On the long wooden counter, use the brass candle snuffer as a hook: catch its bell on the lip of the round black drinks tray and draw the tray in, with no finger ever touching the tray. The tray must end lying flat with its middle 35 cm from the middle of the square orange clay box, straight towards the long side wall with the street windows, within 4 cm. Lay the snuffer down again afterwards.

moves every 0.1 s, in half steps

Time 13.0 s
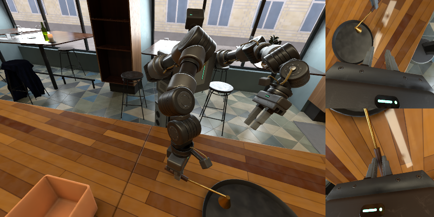C533 R517629329504600499448502415015e529529386 L580589354450584478502526597032e616539441

hold
hold
hold
hold
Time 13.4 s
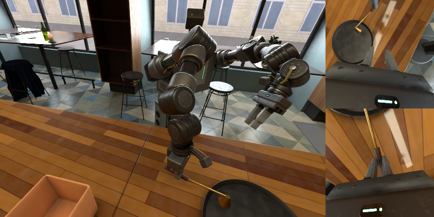C533 R517628330504600499448501415015e529529386 L581589355450584478502526597032e616539441

hold
R502500500 L500502498
hold
R502498500
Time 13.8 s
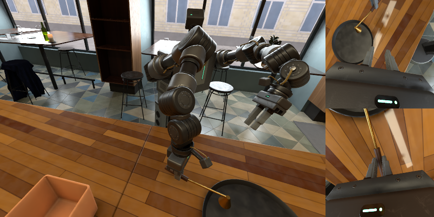C533 R517629330504600499448501415015e529529386 L580590354450584478502526597032e616540441

hold
hold
hold
R498518504
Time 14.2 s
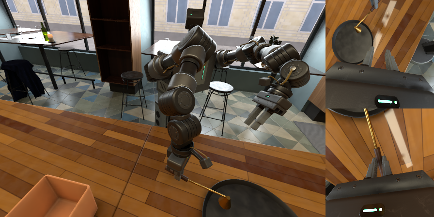C533 R517629329504600499448501415015e529529386 L580590354450584478502526597032e616540441

R495536507
R491546509
R489538507500502502500
R485528512
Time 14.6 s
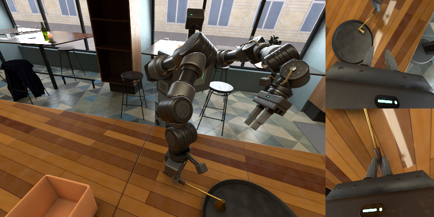C533 R516636331504600499448501415015e530533384 L581590354450584478502526597032e616540441

R481518514
R476508519
R472502523
R465498528
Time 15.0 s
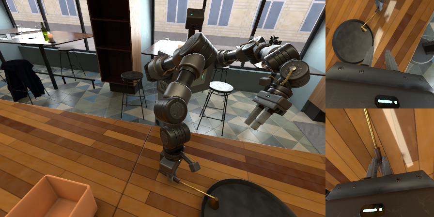C533 R511638334503600499447501415015e530533384 L581590354450584478502526597032e616540441

R455500535
R446500542
R438500547500502500500
R435500551
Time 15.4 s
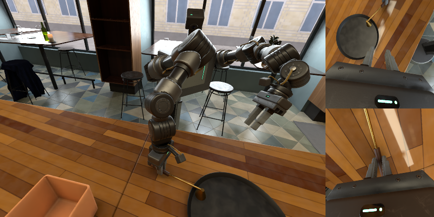C533 R500638342504600498447501415015e528531385 L581590354450584478502526597032e616540441

R433500551502504502500
R435498553
R435500553
R435500553500502502500
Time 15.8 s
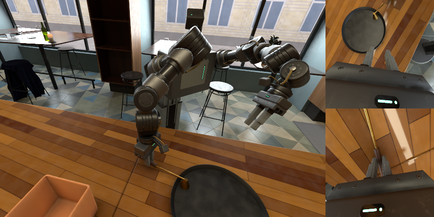C533 R490638351504600499446501416015e524529384 L581590354450584478502526597032e616540441

R435500553500504502500
R435498553500504502500e461488494
R435500553502504500500
R435500553502504500500
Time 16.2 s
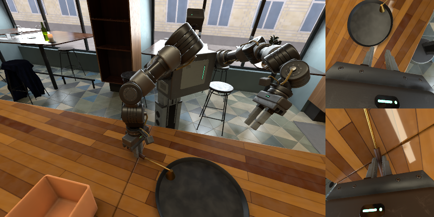C533 R477638361504600498444501417015e517527382 L581590354450584478502526597032e616540441

R435500555500506502500
R437500553
R437500555500504502500
R437500555502504502500
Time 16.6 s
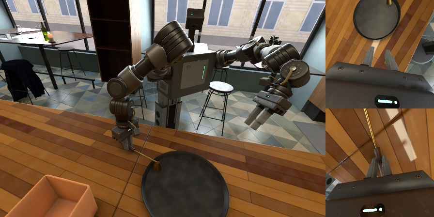C533 R463638372504600498441501419015e507526381 L581590354449584478502526597032e616540441

R437500555502506502500e439492496
R435500555502506502500e436492499
R435498555500506500500
R437500557500506500500
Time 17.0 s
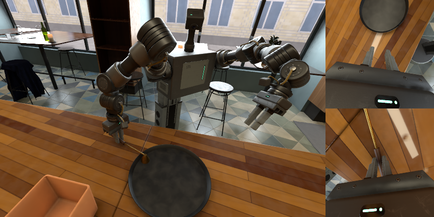C533 R452638381504600498439501421015e494525380 L581590354450584478502526597032e616540441

R439498554500506502500
R439500554502506502500
R439500554502506502500
R437500557502506500500
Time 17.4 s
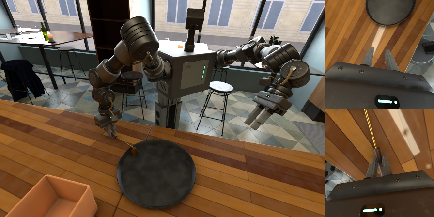C533 R441638392504600498436501423015e481525381 L581590354449584478502526597032e616540441

R437500557500506502500
R437500557500506502500e427500517
R439500556500508502500
R439500556502508502500
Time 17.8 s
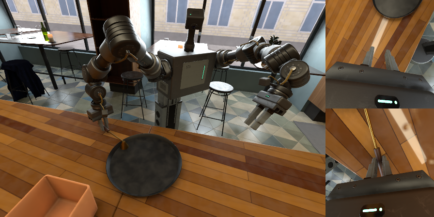C533 R427638404504600498432501427015e466525384 L580590354450584478502526597032e616540441

R439500556502508502500
R439500556502506502500
R439500556500506502500
R437500557500508502500
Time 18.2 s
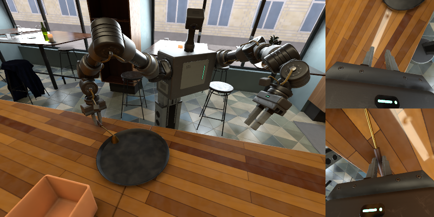C533 R417638413504600498430501429015e453527388 L581590354450584478502526597032e616540441

R440500558500508502500
R439500556502508502500
R441500556502508502500e443514534
R443500554502508502500
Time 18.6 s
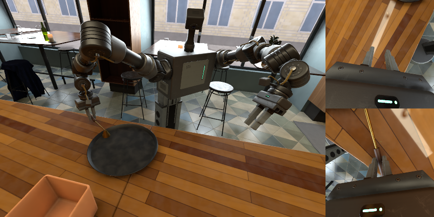C533 R404638425503600498425501433015e441530394 L581590354450584478502526597032e616540441

R447500552500508502500
R451498547500506502500
R460500540500504502500
R476500525
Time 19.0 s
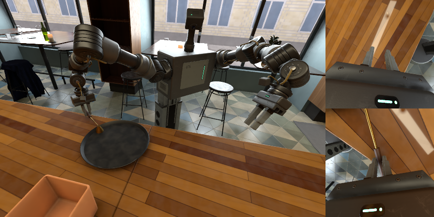C533 R396638433503600497423501436015e431533400 L580590354450584478502526597032e616540441

R491500511502502500500
hold
hold
hold
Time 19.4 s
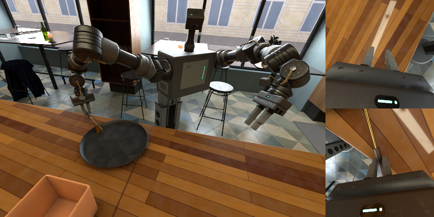C533 R394638434503600498423501437015e430534400 L581590354450584478502526597032e616540441

hold
hold
R498498502
hold
hold
R500500502
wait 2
